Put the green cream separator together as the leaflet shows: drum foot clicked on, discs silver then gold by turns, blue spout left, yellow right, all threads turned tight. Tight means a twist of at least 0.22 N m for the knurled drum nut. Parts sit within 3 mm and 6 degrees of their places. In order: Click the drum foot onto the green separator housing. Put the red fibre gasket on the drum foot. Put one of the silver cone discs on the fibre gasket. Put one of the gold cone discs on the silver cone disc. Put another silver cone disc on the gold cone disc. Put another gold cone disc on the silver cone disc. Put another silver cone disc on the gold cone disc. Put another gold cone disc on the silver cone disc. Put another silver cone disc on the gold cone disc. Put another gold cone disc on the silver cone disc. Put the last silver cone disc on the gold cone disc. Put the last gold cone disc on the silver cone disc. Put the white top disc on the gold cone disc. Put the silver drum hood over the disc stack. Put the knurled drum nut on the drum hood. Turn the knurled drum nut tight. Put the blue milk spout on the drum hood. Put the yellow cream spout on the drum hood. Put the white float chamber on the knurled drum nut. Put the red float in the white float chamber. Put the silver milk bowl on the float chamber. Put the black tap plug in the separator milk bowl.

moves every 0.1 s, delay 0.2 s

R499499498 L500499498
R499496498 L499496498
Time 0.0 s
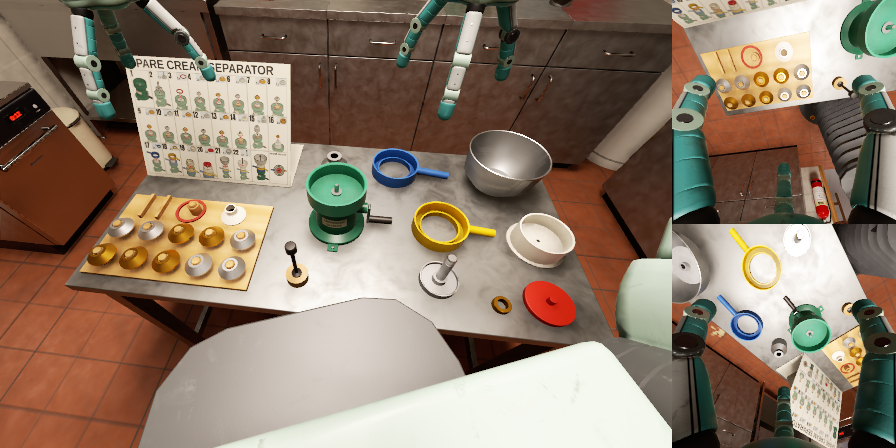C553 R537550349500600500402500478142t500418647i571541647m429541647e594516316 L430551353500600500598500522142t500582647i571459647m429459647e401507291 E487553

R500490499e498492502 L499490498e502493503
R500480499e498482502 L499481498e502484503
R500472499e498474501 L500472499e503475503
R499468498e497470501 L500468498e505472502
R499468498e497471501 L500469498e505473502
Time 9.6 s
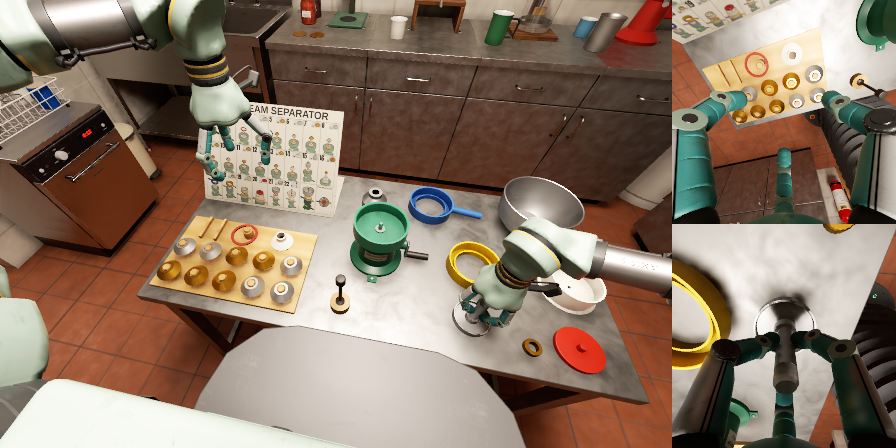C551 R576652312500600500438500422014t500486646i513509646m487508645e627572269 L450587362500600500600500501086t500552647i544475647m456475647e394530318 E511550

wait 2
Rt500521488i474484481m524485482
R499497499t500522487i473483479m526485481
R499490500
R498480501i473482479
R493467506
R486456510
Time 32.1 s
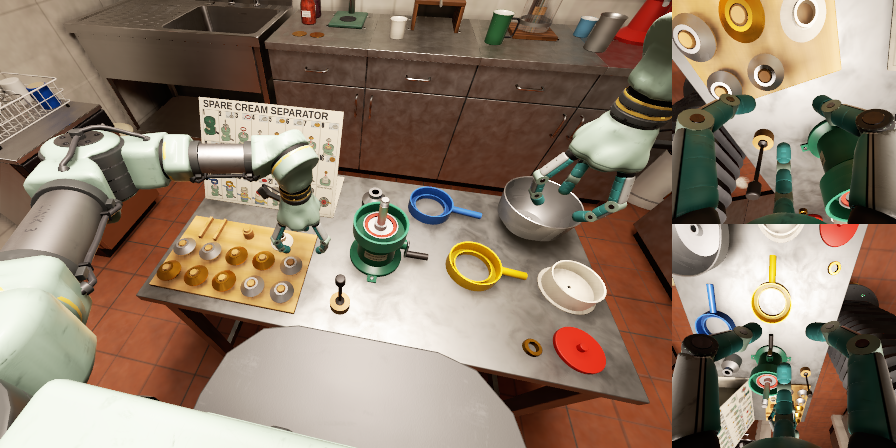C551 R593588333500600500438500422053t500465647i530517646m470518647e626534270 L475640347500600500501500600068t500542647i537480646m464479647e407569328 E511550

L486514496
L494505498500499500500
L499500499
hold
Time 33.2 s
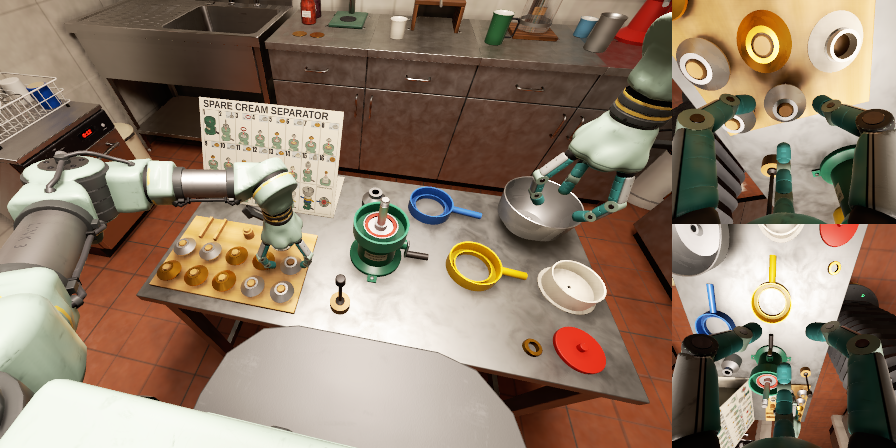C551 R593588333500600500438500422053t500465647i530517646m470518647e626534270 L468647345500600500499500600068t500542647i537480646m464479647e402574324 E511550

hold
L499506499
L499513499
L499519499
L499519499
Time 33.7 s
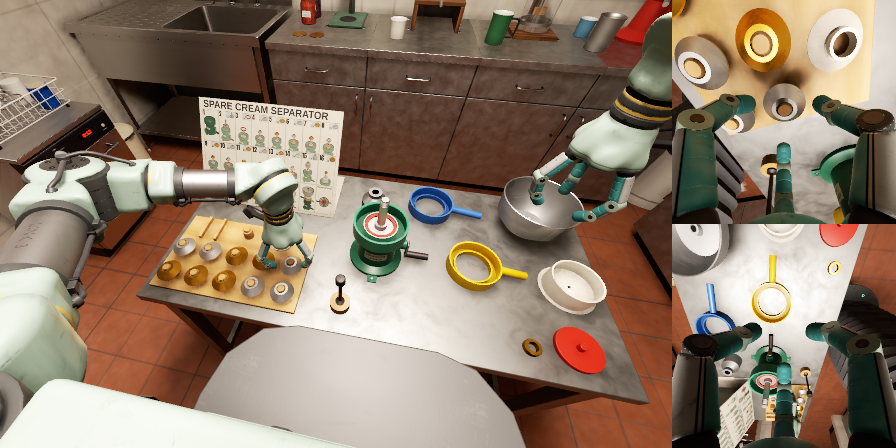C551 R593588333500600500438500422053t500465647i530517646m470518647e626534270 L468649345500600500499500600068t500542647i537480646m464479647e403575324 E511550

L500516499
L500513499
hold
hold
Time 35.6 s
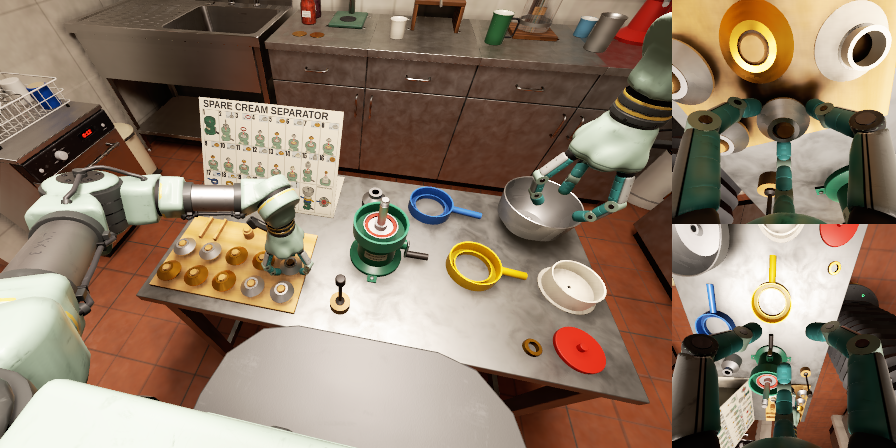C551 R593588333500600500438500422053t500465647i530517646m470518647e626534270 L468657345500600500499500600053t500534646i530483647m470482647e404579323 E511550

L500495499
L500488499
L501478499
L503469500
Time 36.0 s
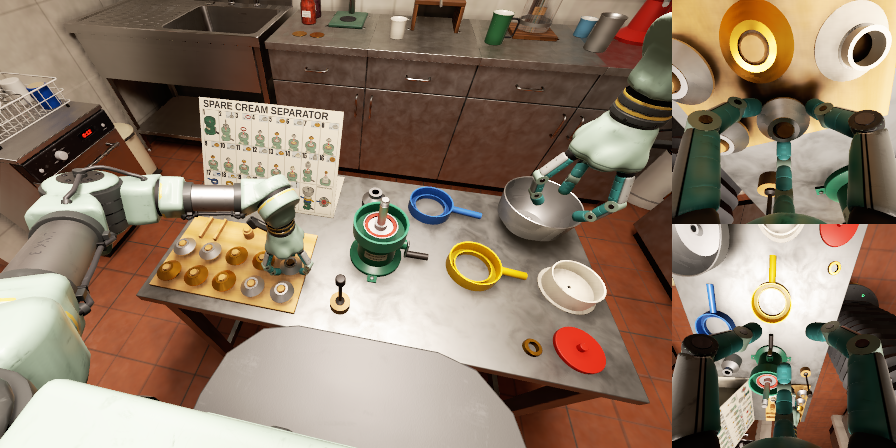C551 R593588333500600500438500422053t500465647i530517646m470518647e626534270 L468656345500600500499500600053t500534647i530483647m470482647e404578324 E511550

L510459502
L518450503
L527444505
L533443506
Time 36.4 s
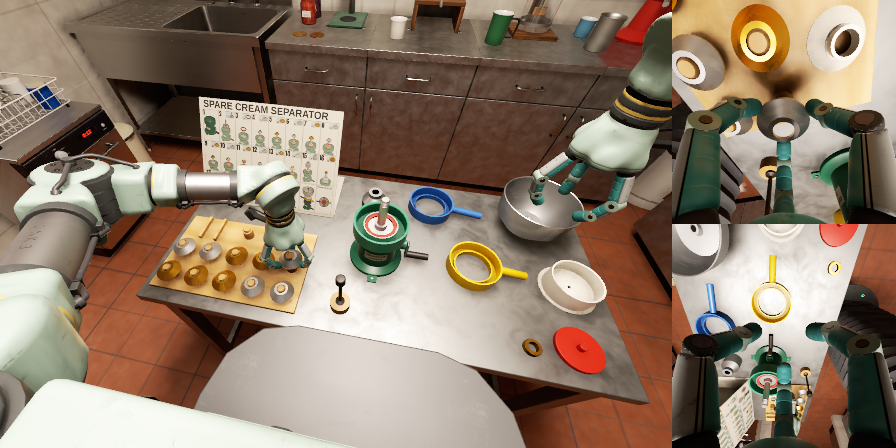C551 R593588333500600500438500422053t500465647i530517646m470518647e626534270 L470645346501600500499500600053t500534647i530483647m470482647e405571326 E511550

L538445507
L541448508500500501500
L545452509
L549455510
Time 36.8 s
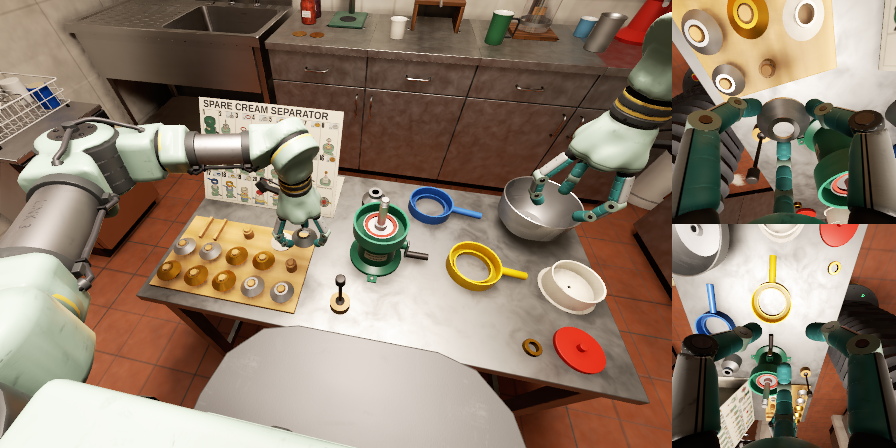C551 R593588333500600500438500422053t500465647i530517646m470518647e626534270 L483625348500600500499500600053t500534647i530483647m470482647e416560332 E511550

L552460511
L555466511
L556476512
L556487511
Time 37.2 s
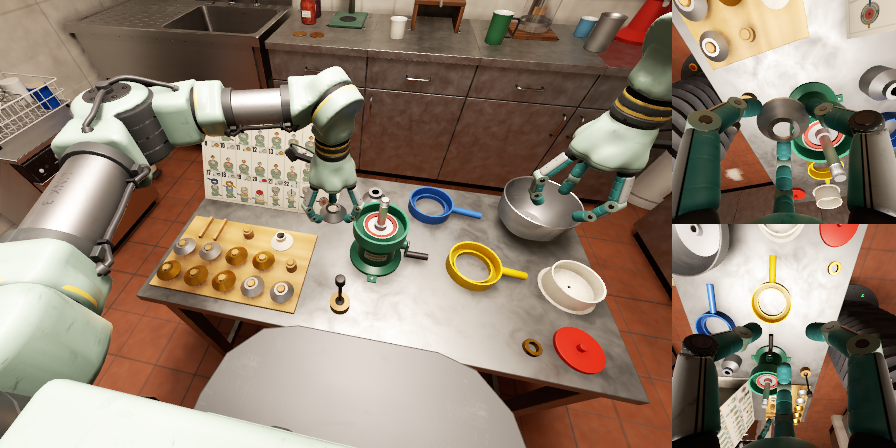C551 R593588333500600500438500422053t500465647i530517646m470518647e626534270 L500610352500600500499500600053t500534647i530483647m470482647e435550336 E511550

L548497510
L536504507
L521506504501500499500
L509504501
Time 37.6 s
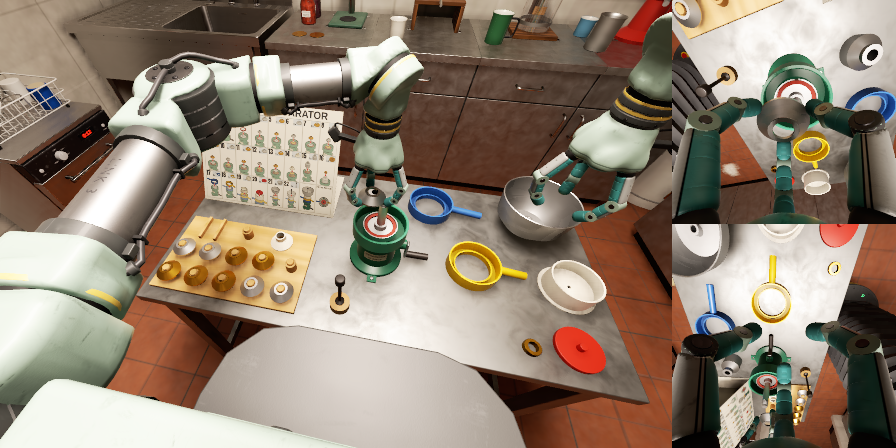C551 R593588333500600500438500422053t500465647i530517646m470518647e625534270 L520606356499600499499500600053t500534647i530483647m470482647e454548336 E511550

hold
hold
hold
hold
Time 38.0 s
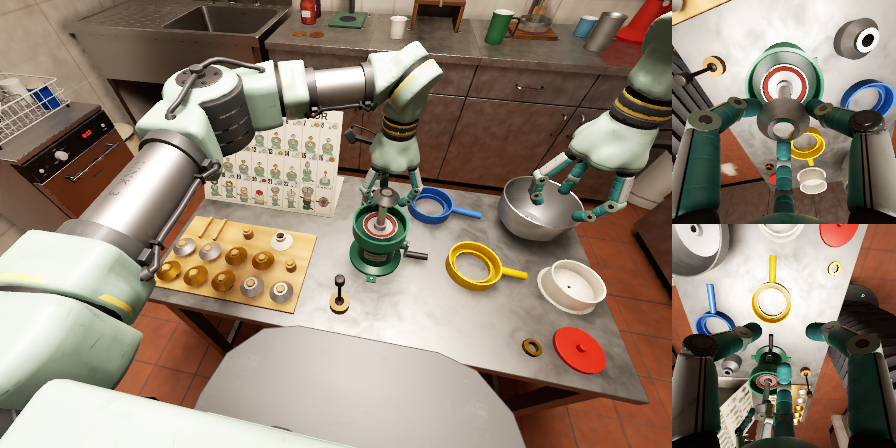C551 R593588333500600500438500422053t500465647i530517646m470518647e625534270 L524607357500600500499500600053t500534647i530483647m470482647e457549335 E511550

L498504500
L497511501
L497522501
L498530500
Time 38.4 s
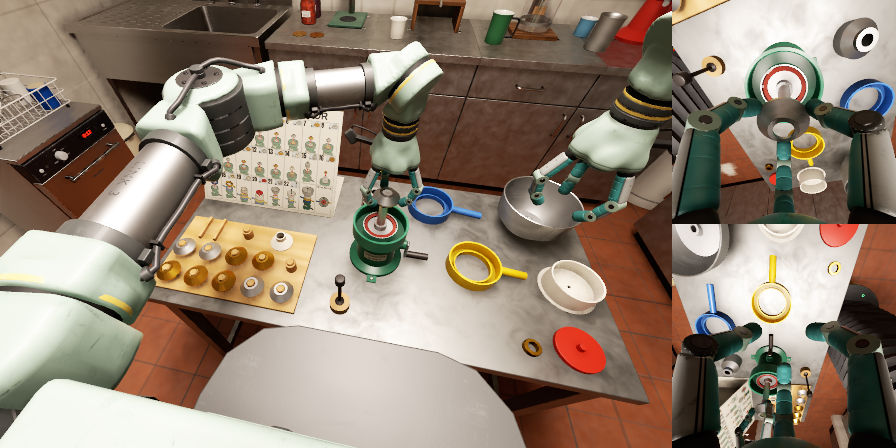C551 R593588333500600500438500422053t500465647i530517646m470518647e625534270 L524608357500600500499500600053t500534647i530483647m470482647e456550335 E511550

L499535499
L499535499
L499529499
L498522499
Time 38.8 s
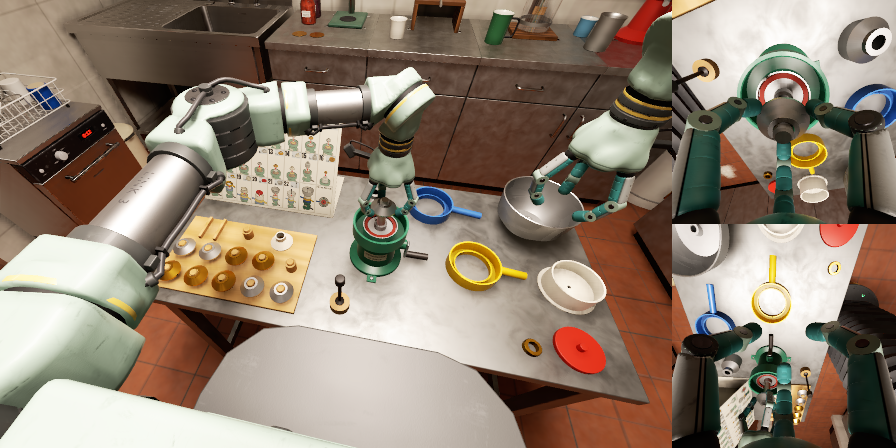C551 R593588333500600500438500422053t500465647i530517646m470518647e625534270 L524619358500600500499500600053t500534647i530483647m470482647e457558335 E511550

L499515498
L499510499
L499505499
hold
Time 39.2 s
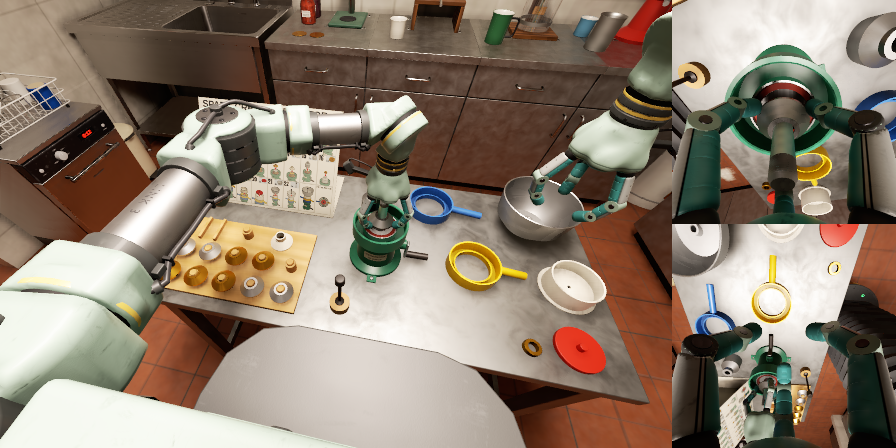C551 R593588333500600500438500422053t500465647i530517646m470518647e625534270 L524628358500600500499500600053t500534647i530483647m470482647e457562335 E511550

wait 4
L498498499
hold
hold
hold
L498498498500501500500t500495499i495503499m506504499
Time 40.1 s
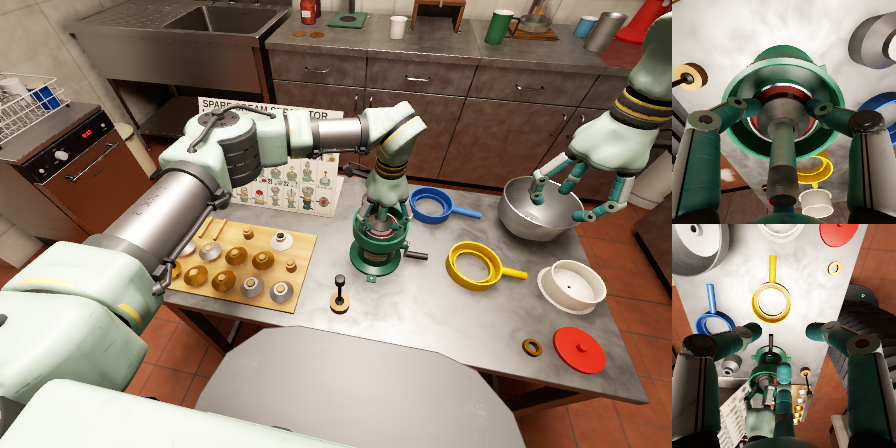C551 R593588333500600500438500422053t500465647i530517646m470518647e625534270 L524629358500600500499500600053t500534647i530483647m470482647e457563335 E511550

L498498498500503500500t500498500i498501500m502501500
L499498499500504500500t500501500i501500500m499500500
L499497499t500502500i502499500m498499500
L499488499500502500500t500503500i503498500m497498500
L498477498t500504500i504498500m496498500
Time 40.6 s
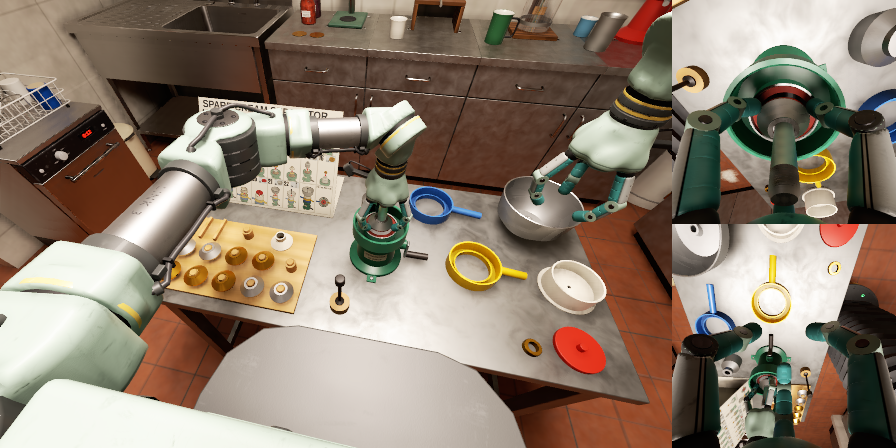C551 R593588333500600500438500422053t500465647i530517646m470518647e625534270 L523629358500600500502500600056t500536647i531482647m468482647e457562335 E511550

L495460498500501500500t500505500i504498500
L489449498500502500500
L475447496500505500500
L461455494500508500500
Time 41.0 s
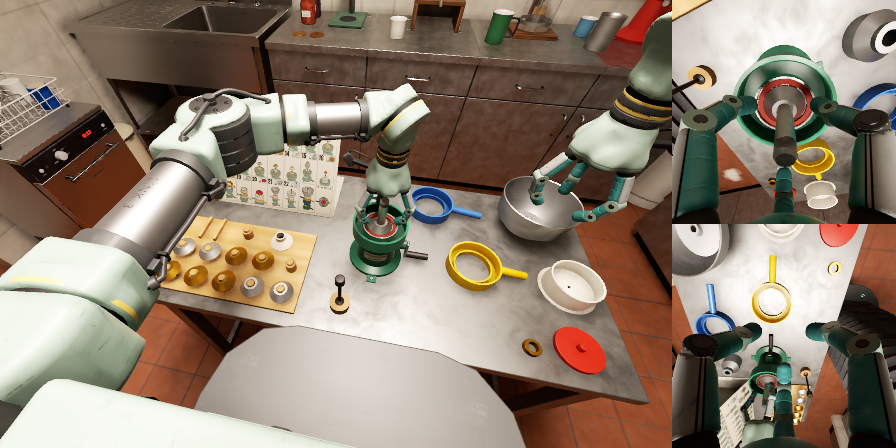C551 R593588333500600500438500422053t500465647i530517646m470518647e625534270 L522617357500600500504500600065t500541647i535480647m465480647e455554336 E511550

L445472493500511500500e447485500
L435488492500513500500
L431503491499514500500
L431511490499514500500
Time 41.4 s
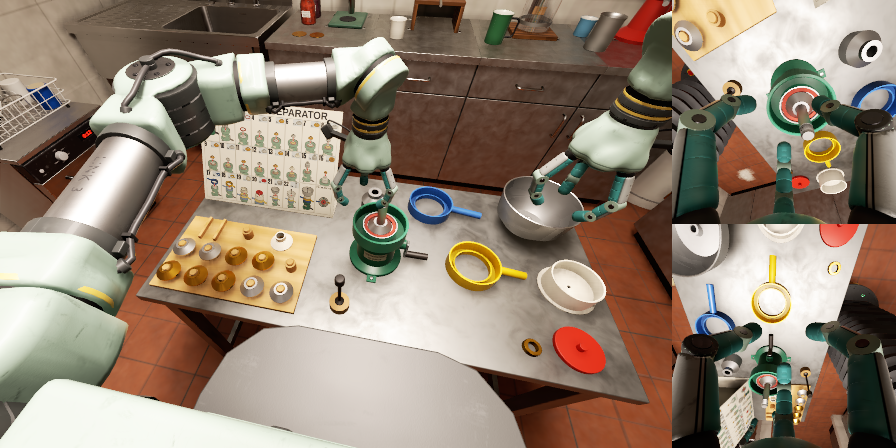C551 R593588333500600500438500422053t500465647i530517646m470518647e625534270 L502605355500600501519499598066t500541647i536480647m465480647e437547336 E511550

L432517490499514500500
L433521491500513501500
L434524491500513501500
L435526491500513501500
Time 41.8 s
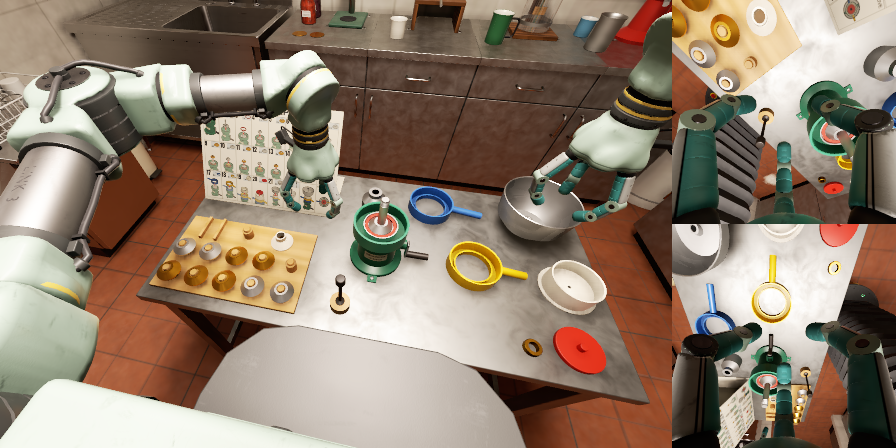C551 R593588333500600500438500422053t500465647i530517646m470518647e626534270 L481611353500600500533499594066t500541647i536480647m465480647e414549331 E511550

L435527491499513500500
L435527491500513500500
L435528491500513500500
L436528491500513500500
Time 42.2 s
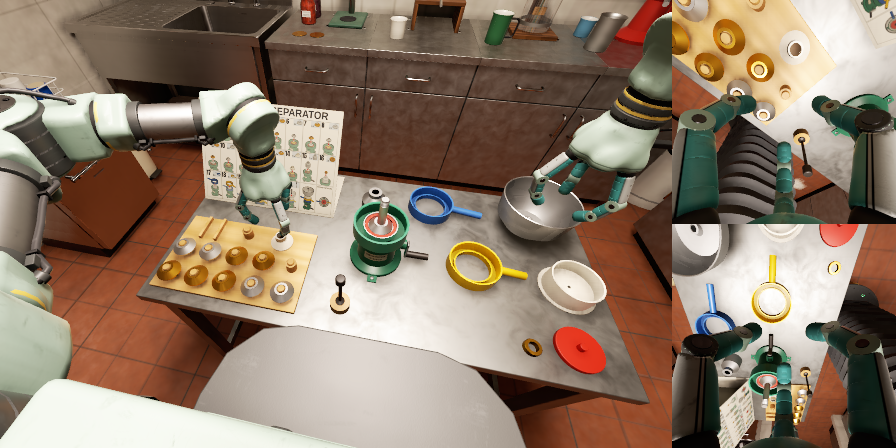C551 R593588333500600500438500422053t500465647i530517646m470518647e626534270 L458621351500600500548500588066t500541647i536480647m465480647e394553322 E511550

L436528491500513500500
L437528491500513500500
L436527491500513501500
L436527491500513501500
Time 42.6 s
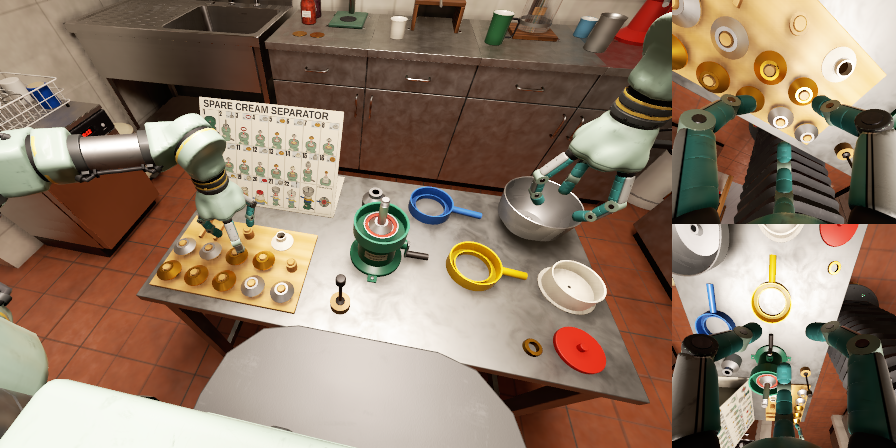C551 R593588333500600500438500422053t500465647i530517646m470518647e626534270 L435631348501600500562499578066t500541647i536480647m465480647e378557308 E511550

L435525491500513500500
L435524491500513500500
L437521491500513500500
L441517492501512501500
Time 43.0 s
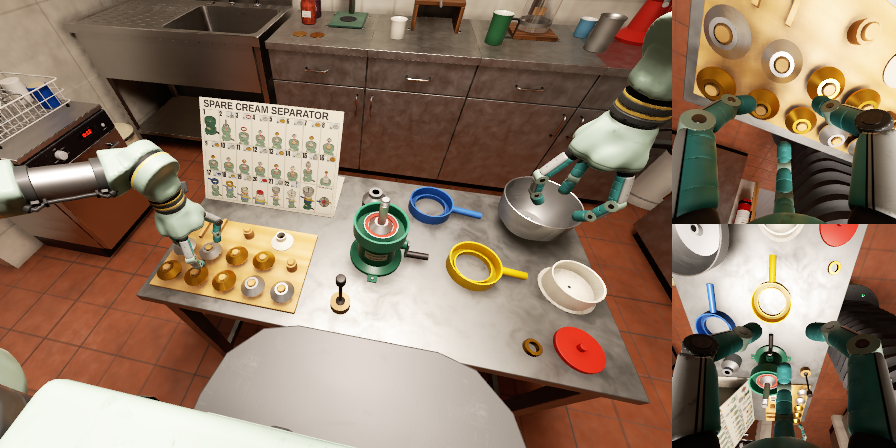C551 R593588333500600500438500422053t500465647i530517646m470518647e626534270 L408642345500600500575500566066t500541647i536480647m465480647e367559295 E511550

L453512494501510500500
L466507495501507500500
L482503497500504500500
L492500498500502501500
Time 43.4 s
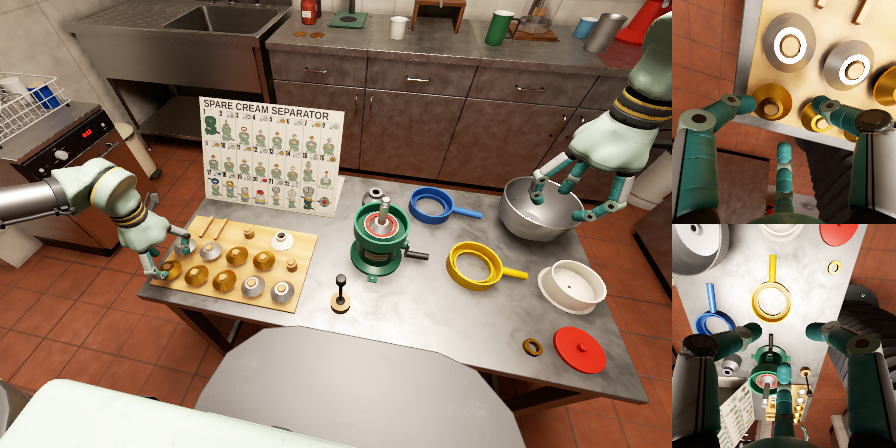C551 R593587333500600500438500422053t500465647i530517646m470518647e626534270 L393647344501600500582499557066t500541647i536480647m465480647e362560286 E511550

hold
L501498499
hold
hold
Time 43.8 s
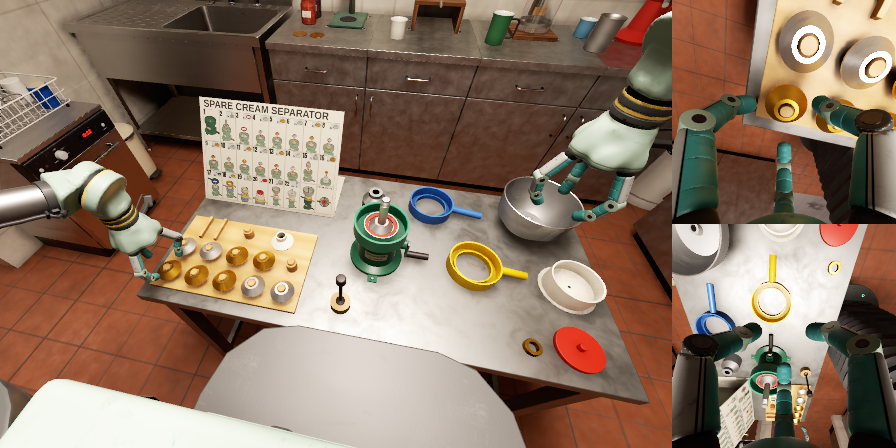C551 R593588333500600500438500422053t500465647i530517646m470518647e626534270 L391647343500600500583500555066t500541647i536480647m465480647e362560285 E511550

hold
L502498499
hold
hold
hold
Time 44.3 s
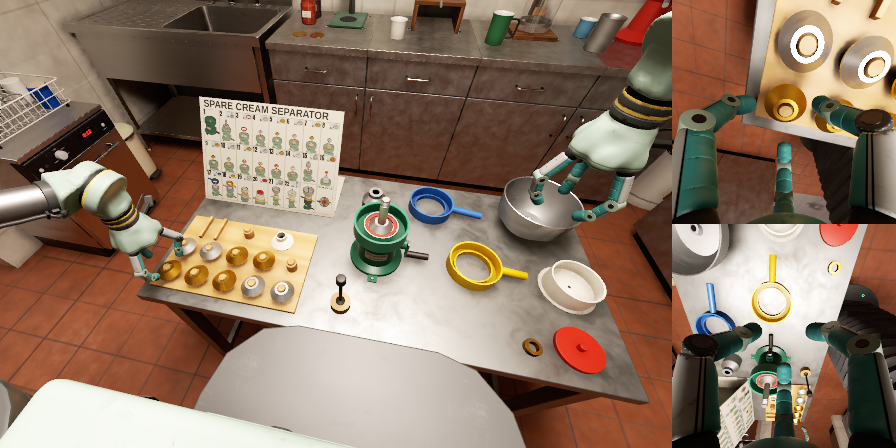C551 R593588333500600500438500422053t500465647i530517646m470518647e626534270 L391647343500600500583500555066t500541647i536480647m465480647e362560286 E511550

L501506499
L502513499
L501519499
L501520499
L500517499
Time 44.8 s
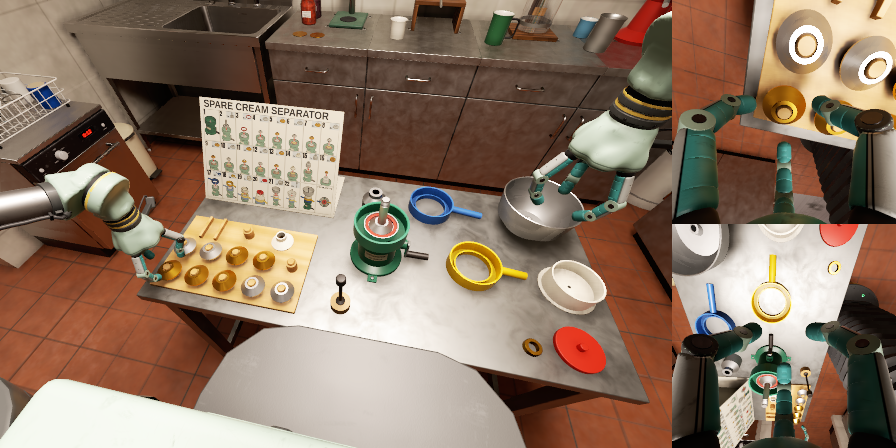C551 R593587333500600500438500422053t500465647i530517646m470518647e626534270 L391650344500600500583500555066t500541647i536480647m465480647e363561287 E511550

L501513498
hold
hold
L500499499
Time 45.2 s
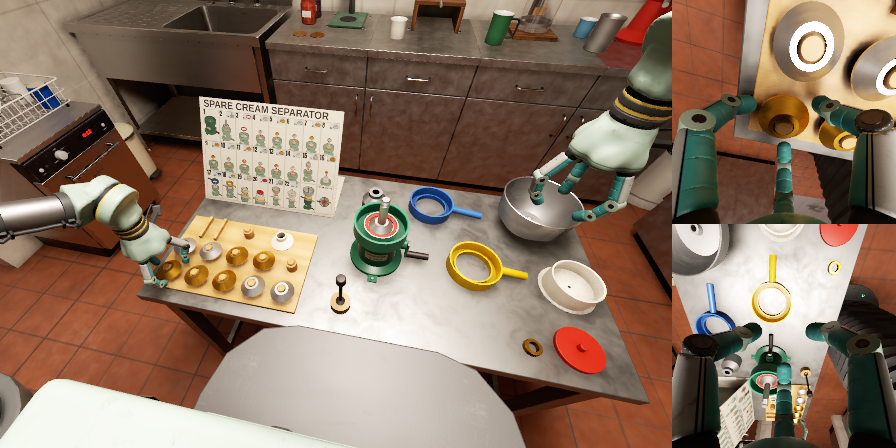C551 R593588333500600500438500422053t500465647i530517646m470518647e626534270 L392657343500600500583500555066t500541647i536480647m465480647e364563288 E511550

hold
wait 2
Lt500495500i496502500m505502500
Lt500494500i495502500m505503500
Lt500494500i495502500m505503500
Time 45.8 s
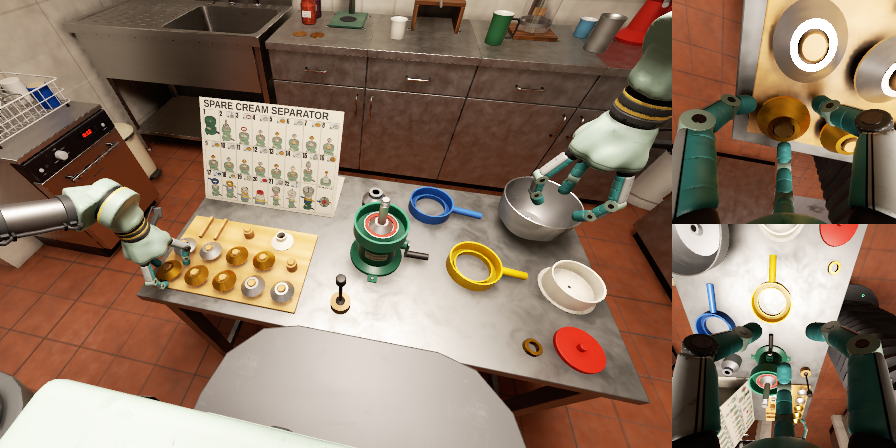C551 R593588333500600500438500422053t500465647i530517646m470518647e626534270 L391657343500600500583500555064t500540647i535480647m465480647e364563288 E511550

Lt500496500i495503500m504502500
Lt500495499i495503499m506503499
Lt500493498i493505498m508505497
Lt500494498i493504498
Lt500495498i494503498m506504498
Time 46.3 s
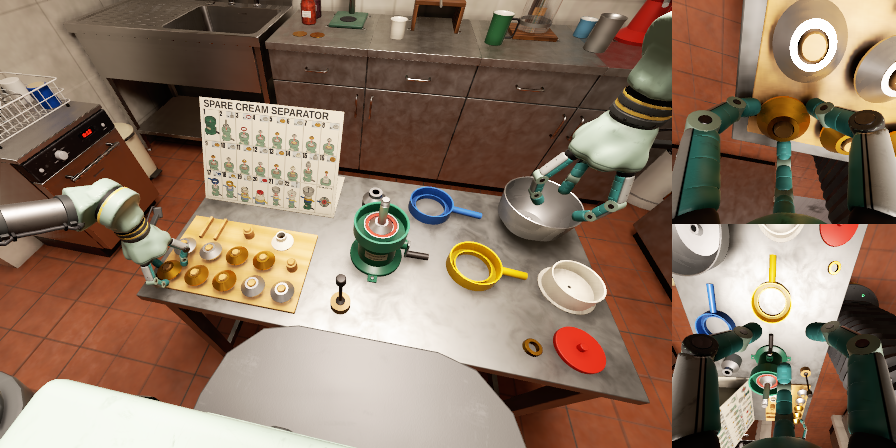C551 R593588333500600500438500422053t500465647i530517646m470518647e626534270 L391657343500600500583500555053t500534647i531482647m470483647e364563288 E511550

Li493504498m506504498
hold
L501497499m507504498
L500490499
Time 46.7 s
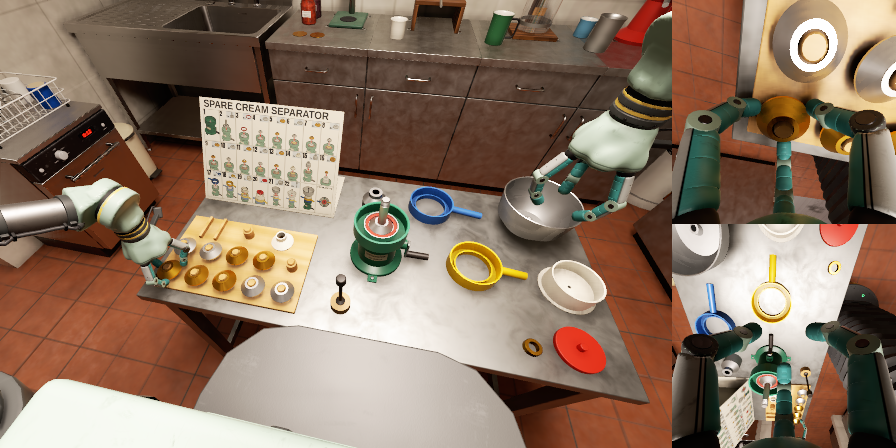C551 R593588333500600500438500422053t500465647i530517646m470518647e626534270 L391657343500600500583500555053t500534646i531482647m471483647e364563288 E511550

L501482500
L507472500
L516466501
L531460502e504488510
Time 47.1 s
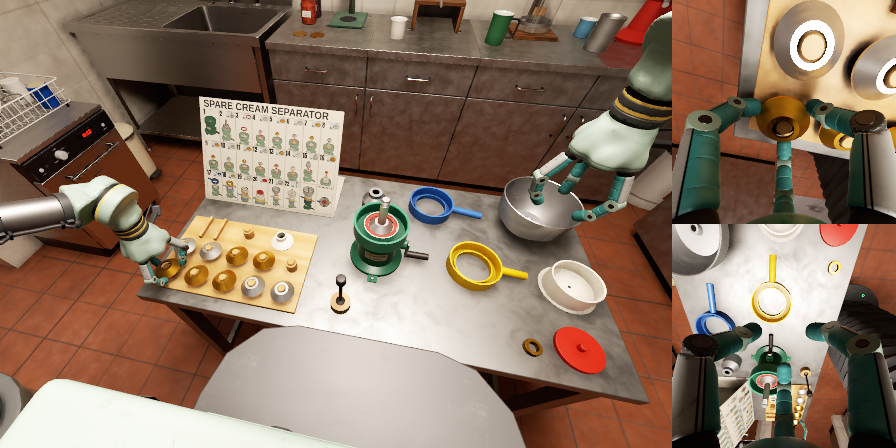C551 R593588333500600500438500422053t500465647i530517646m470518647e626534270 L392654343500600500583500555053t500534646i531482647m471483647e363561287 E511550

L543457504
L553457506
L558460506
L560463506
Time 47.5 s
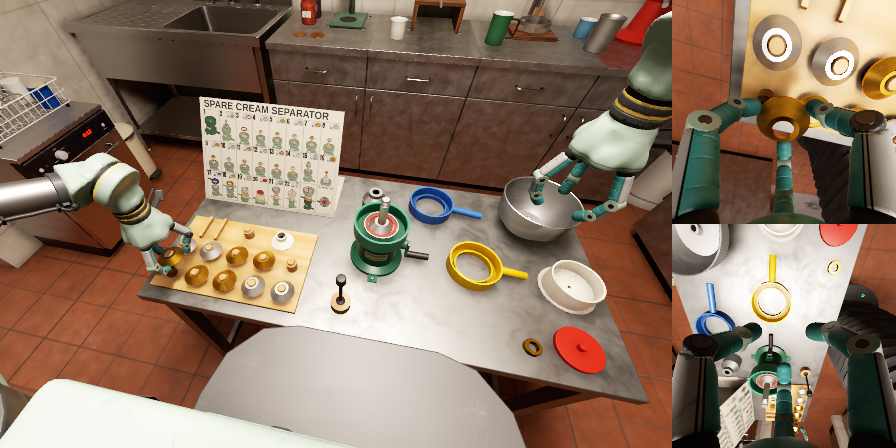C551 R593588333500600500438500422053t500465647i530517646m470518647e626534270 L405638345500600501583500555053t500534646i531482647m471483647e365557291 E511550

L561465506
L562467506
L563469506
L563470506
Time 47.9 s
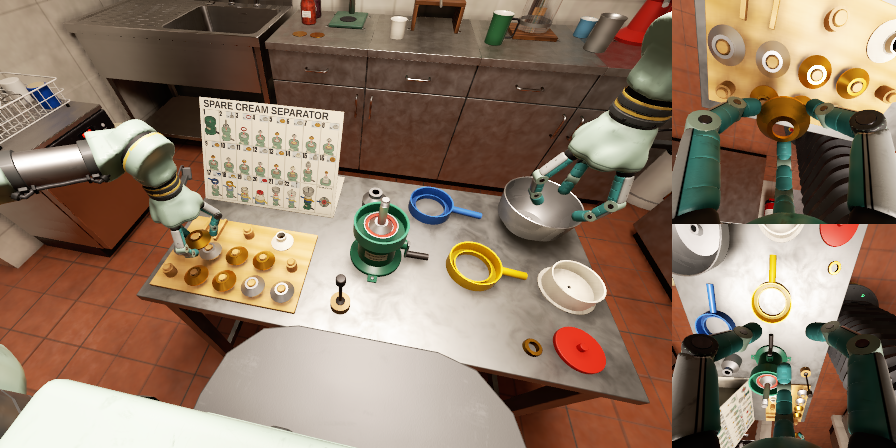C551 R593588333500600500438500422053t500465647i530517646m470518647e626534270 L424627347500600500583500555053t500534646i531482647m471483647e373554304 E511550

L564471506
L565473506
L565475507e550486537
L565476507
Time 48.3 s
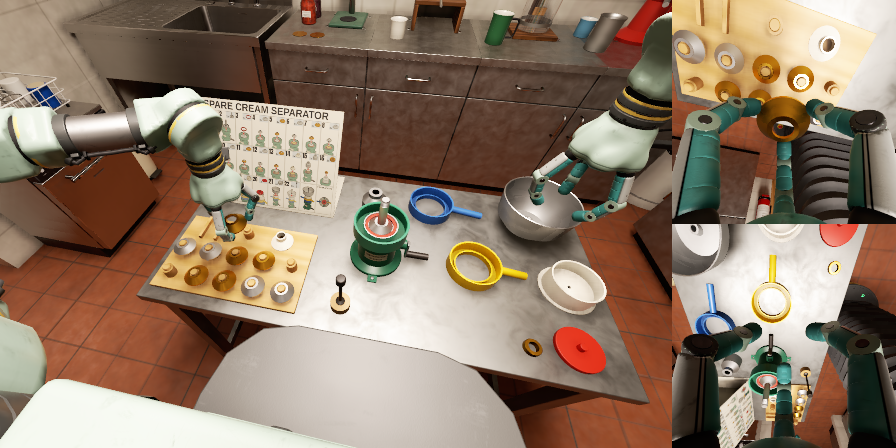C551 R593588333500600500438500422053t500465647i530517646m470518647e626534270 L450615350500600500583500555053t500534646i531482647m471483647e388550318 E511550

L565477507
L566480506
L567481506
L567483507
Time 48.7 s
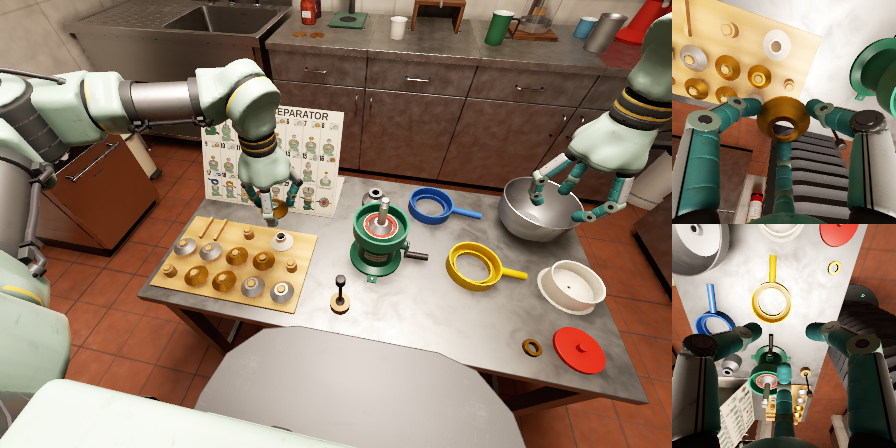C551 R593588333500600500438500422053t500465647i530517646m470518647e626534270 L471609352499600500583500555053t500534646i531482647m471483647e408545329 E511550

L567486507
L567490507
L567495507
L564501506
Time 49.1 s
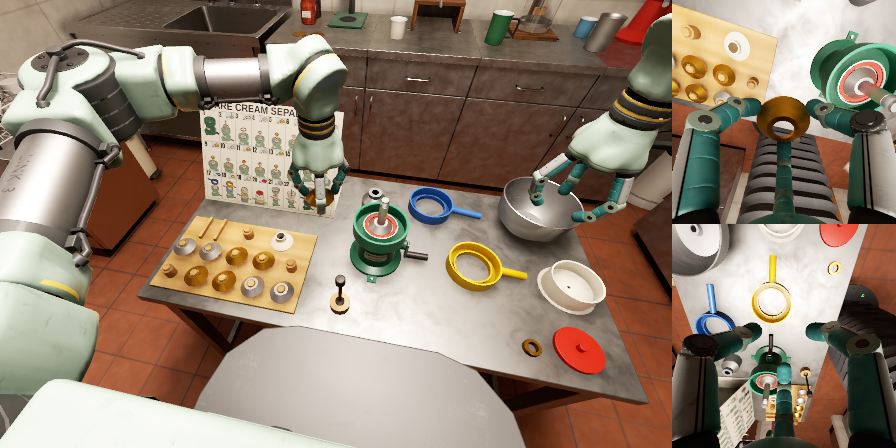C551 R593588333500600500438500422053t500465647i530517646m470518647e626534270 L495603354499600500583501556053t500534646i531482647m471483647e431542335 E511550

L559508505
L545512504
L530513503
L514508501
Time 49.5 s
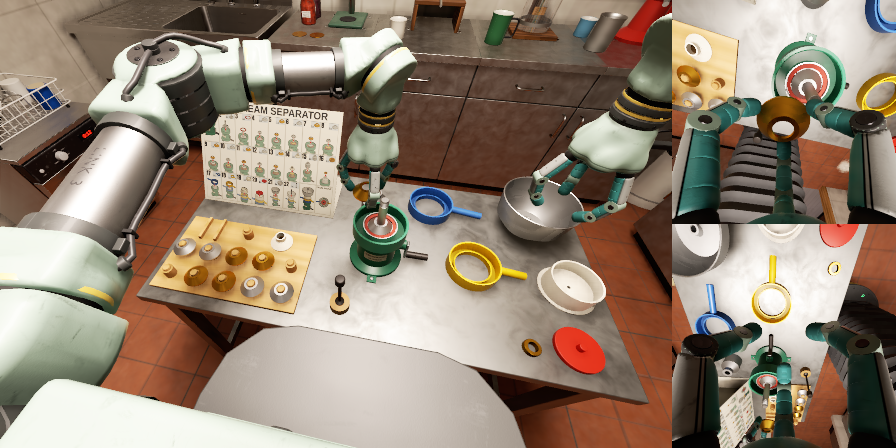C551 R593588333500600500438500422053t500465647i530517646m470518647e625534270 L518605357499600500583501555053t500534646i531483647m471483647e453544335 E511550

hold
L499500499
Li492503497
hold
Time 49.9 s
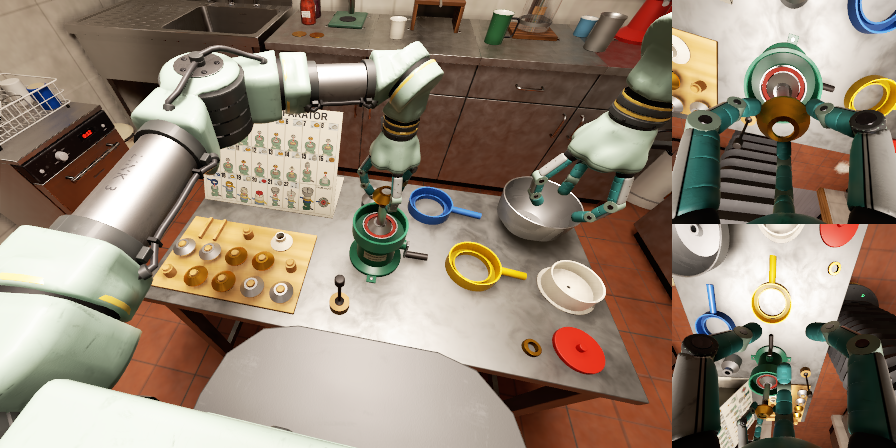C551 R593588333500600500438500422053t500465647i530517646m470518647e625534270 L524608357500600500583500555053t500534646i531482647m471483647e457545335 E511550

hold
hold
L498499499
L497499499
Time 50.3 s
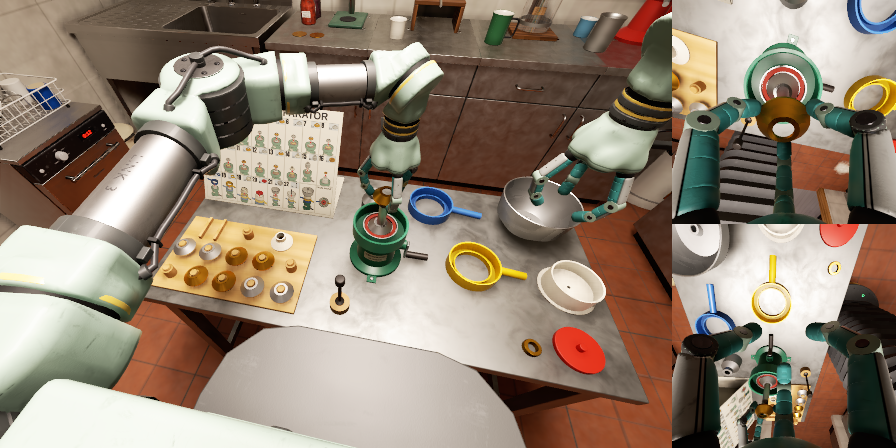C551 R593588333500600500438500422053t500465647i530517646m470518647e625534270 L524608357500600500583500555052t500534646i530482646m470483647e457545335 E511550

hold
hold
hold
L498504498
